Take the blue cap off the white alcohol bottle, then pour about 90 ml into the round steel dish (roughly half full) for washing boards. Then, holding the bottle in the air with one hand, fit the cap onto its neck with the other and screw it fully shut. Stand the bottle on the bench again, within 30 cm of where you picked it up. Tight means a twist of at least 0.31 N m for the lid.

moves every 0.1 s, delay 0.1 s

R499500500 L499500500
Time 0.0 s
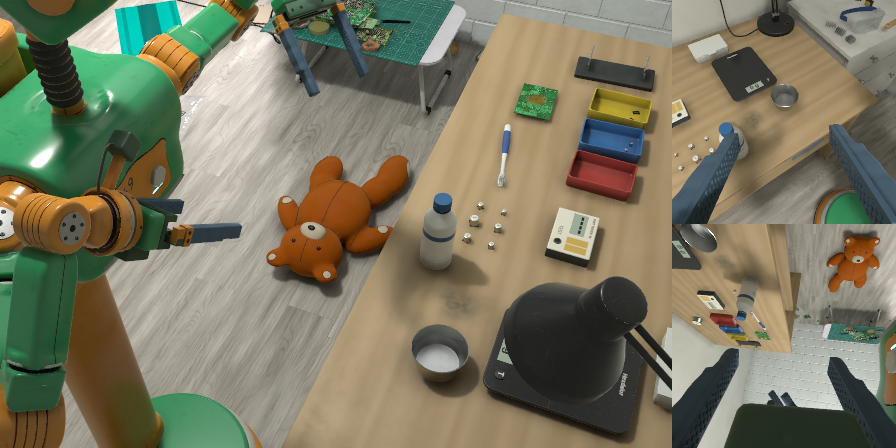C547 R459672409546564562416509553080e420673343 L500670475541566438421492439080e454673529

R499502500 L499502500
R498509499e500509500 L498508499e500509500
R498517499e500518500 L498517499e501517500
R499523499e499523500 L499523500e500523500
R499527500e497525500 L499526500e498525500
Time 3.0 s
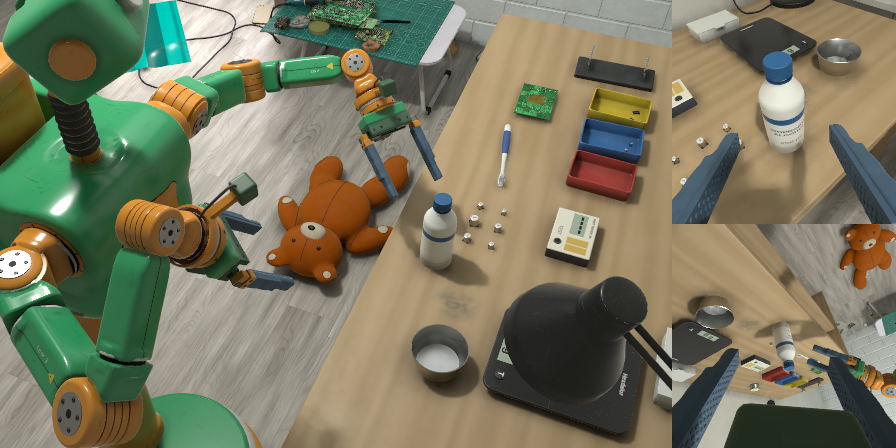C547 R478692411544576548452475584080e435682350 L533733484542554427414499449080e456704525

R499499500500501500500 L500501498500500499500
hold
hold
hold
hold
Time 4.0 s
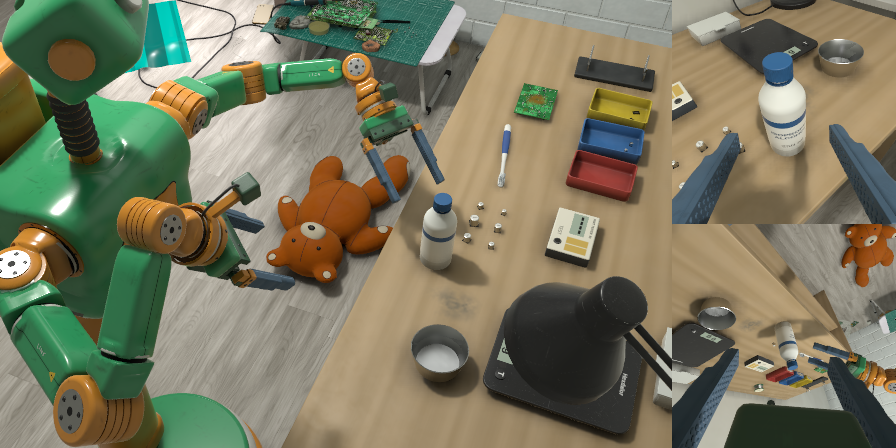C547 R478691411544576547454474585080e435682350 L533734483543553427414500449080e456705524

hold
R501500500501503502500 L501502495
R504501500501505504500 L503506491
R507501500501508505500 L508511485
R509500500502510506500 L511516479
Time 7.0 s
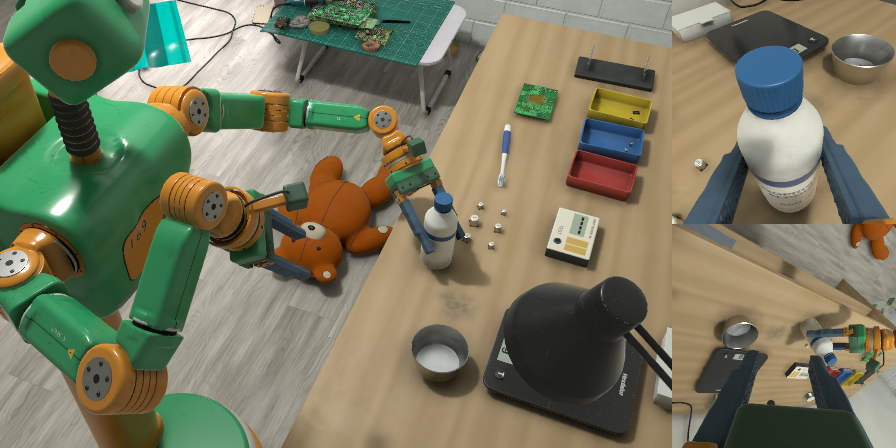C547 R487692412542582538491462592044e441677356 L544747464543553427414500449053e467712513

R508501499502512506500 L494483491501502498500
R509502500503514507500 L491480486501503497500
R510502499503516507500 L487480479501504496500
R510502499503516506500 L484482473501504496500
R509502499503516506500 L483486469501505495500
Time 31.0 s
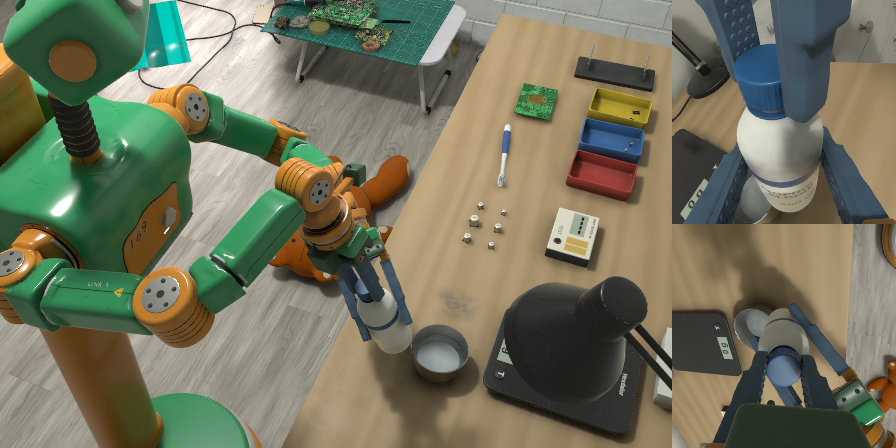C547 R509714413532594507426521564029e453672377 L516731409535550421408535481053e473719499

R500501500518550502500
R500501500518550502500
R500501500518550503500
R500501500518550503500
R500501500518550503500
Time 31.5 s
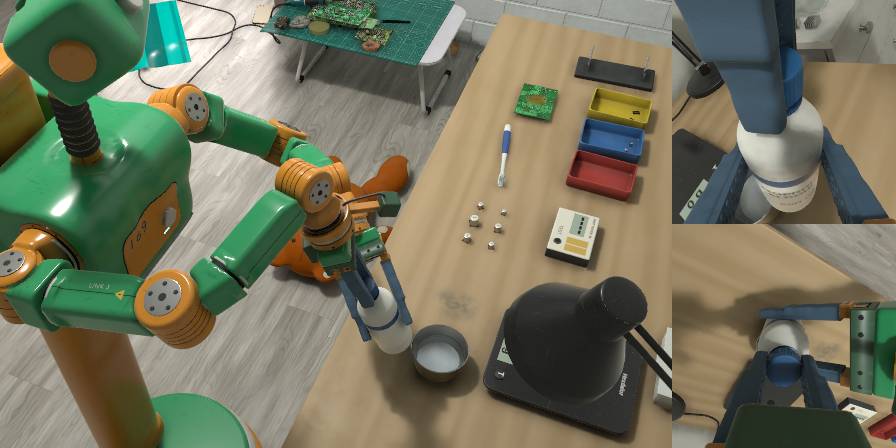C547 R509714413532594507508490599029e453673377 L516731409535550421408534481053e473719499

R499501500518550502500
R499501500518550502500
R500501500518549503500
R500501500518548503500
R500500499514540502500
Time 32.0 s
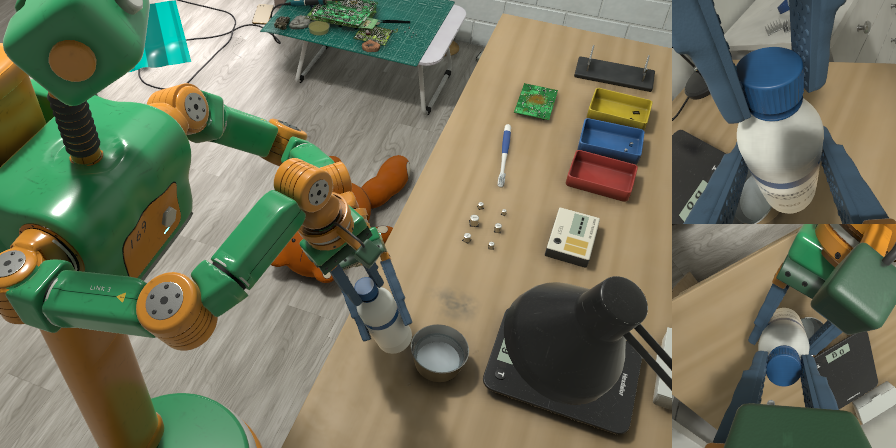C547 R509714413533594507585467541029e453675377 L516732408534551421408534482053e474719499

R500500499510529502500
R500500500507517501500
hold
hold
R499501501501502499516
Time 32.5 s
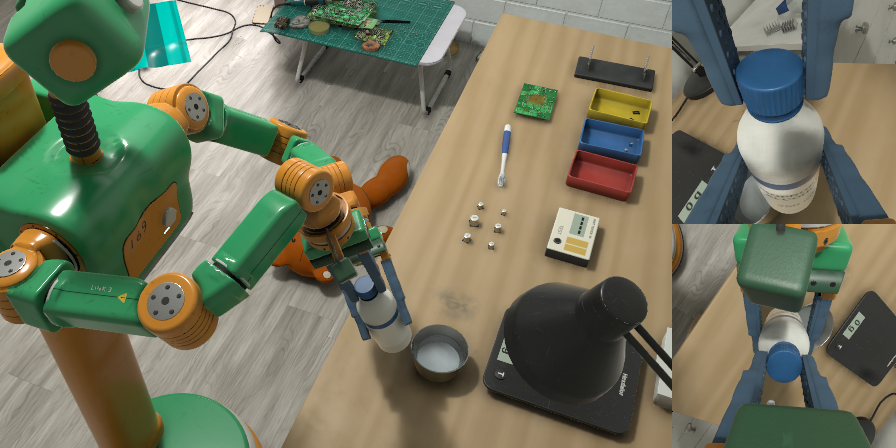C547 R509714413533594507593467515029e453675377 L516731409533550420408534482053e474718499

hold
hold
L498500500500500500504
R498498499
R495489498
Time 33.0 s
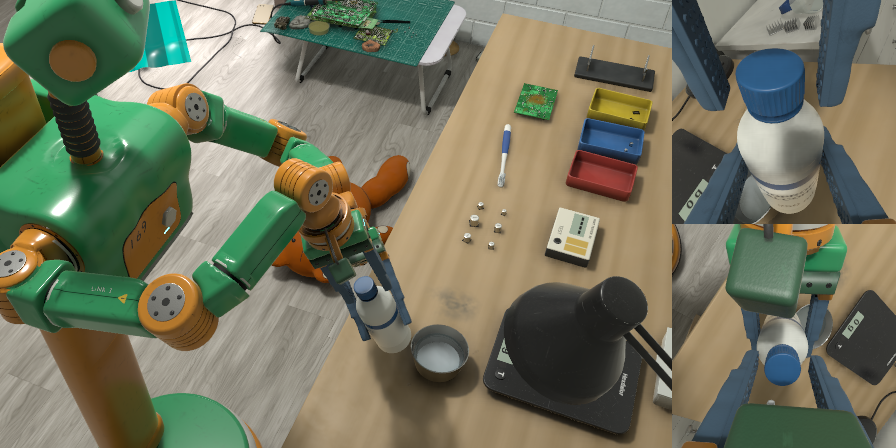C547 R509714413533594507593466514045e453675377 L516731409535550421408534481053e473719499

R491479498 L500499501
R489474498e498490501 L502499506500498500500
R489474498 L505500513499497502500
R491479498 L510501522499496504500
R494486498 L515501530498495505500
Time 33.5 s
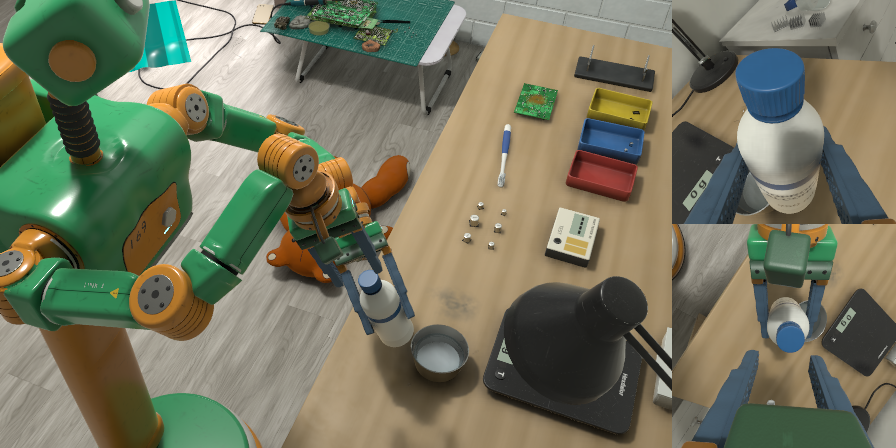C547 R505702412534594507593466513045e452671377 L518731413536550421408531478052e472718501

R496494499 L519502538498494506500
L521502543498493507500
L522502546497492507500
L523503547497491507500e491490515
R498499499 L523505546498491508500
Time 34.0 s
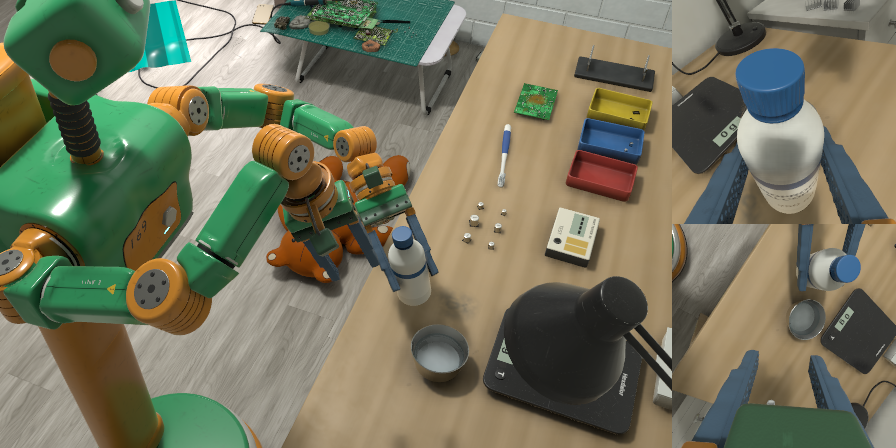C547 R504700412533594507593466513045e452669377 L530733435539550423408518465052e468710514

L522507545498492508500
L520509542498493506500
L517511536498493506500
L514515530499494505500
L511517523500495504500
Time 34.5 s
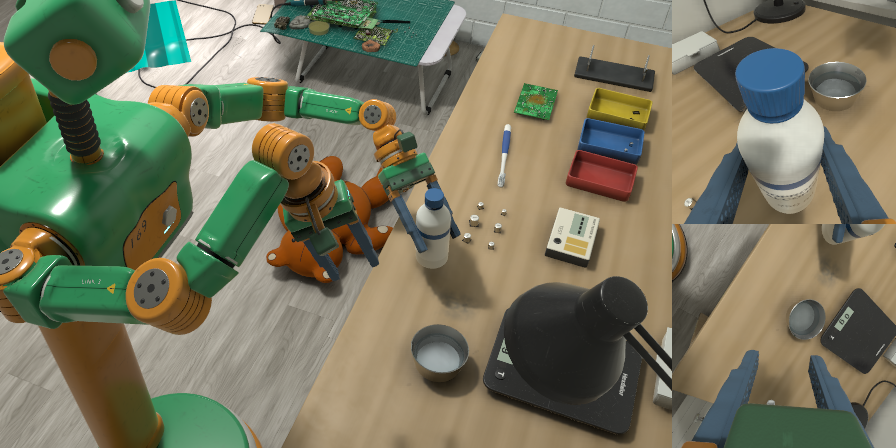C547 R504700412533594507593466513045e452668377 L541738457542552425412504453052e466708517

L507518516500497503500
L503517509500498502500
L500514504
L499510501
L499505500
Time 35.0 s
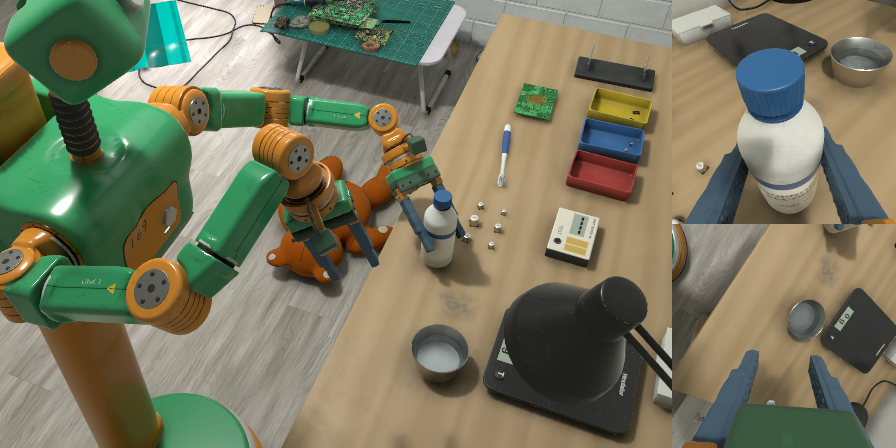C547 R504700412533594507593466513045e452668377 L544747464543553427414500450052e467711514

L498501500
hold
hold
L499500499500500500528
hold
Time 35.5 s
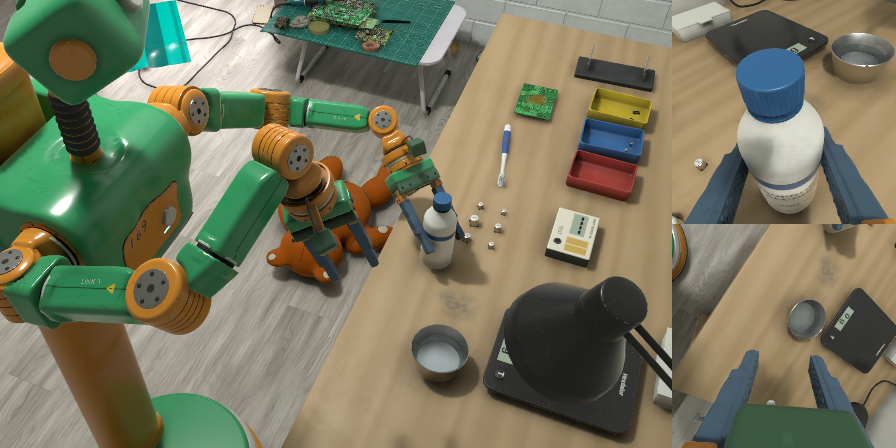C547 R504700412533594507593466513045e452668377 L544747464543553427414500450052e467712514

hold
hold
L497498500
L495495504
L493492509
